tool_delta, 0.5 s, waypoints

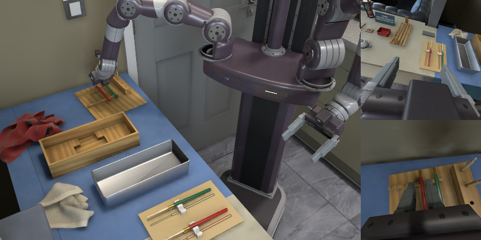R -379 907 1334, -38 76 53, 81 0 59, 26. L 331 694 702, -74 47 -49, -56 -2 83, 94. Base. Camera 971, 0 65 76, 100 0 0

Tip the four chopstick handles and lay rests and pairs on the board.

R482499521500500500493 L500500500500500500500 B500500500
